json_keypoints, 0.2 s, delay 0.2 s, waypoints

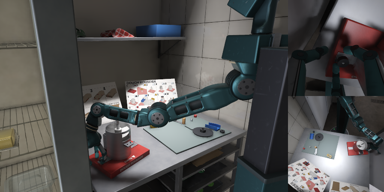R 319 552 54, 4 -14 -99, 33 -93 14, 44, tips 0 -28 153, 24 14 153, -30 17 154. Base. Camera -501 546 601, 92 -26 -29, -27 -96 -1
{"arm": {"points": [313.8, 567.7, 172.3, 308.3, 581.2, 49.0, 329.3, 521.8, 58.0], "thumb": [0.0, -28.4, 152.6], "index": [24.1, 13.9, 152.6], "middle": [-29.6, 17.1, 153.5]}, "base": [0.0, 0.0, 0.000]}

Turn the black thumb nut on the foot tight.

{"arm": {"points": [296.1, 553.5, 173.7, 291.5, 565.3, 50.9, 310.7, 510.8, 58.8], "thumb": [0.0, -27.4, 152.1], "index": [23.8, 14.3, 152.7], "middle": [-23.5, 14.1, 152.5]}, "base": [0.7, 0.0, 0.000]}
